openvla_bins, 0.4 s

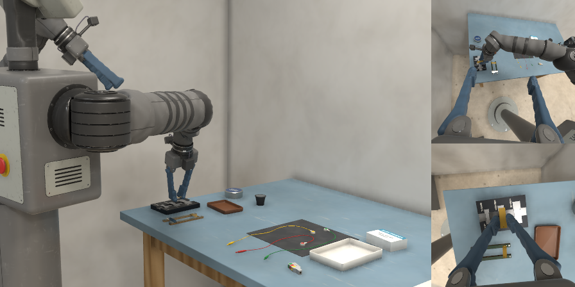R -123 166 1924, -12 89 44, 76 -20 62, 15. L -287 -169 1684, 69 67 28, 33 5 -94, 124. Camera 1387, 0 -98 -18

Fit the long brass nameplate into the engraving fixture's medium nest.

128 128 128 128 128 128 23 128 128 128 128 128 128 255
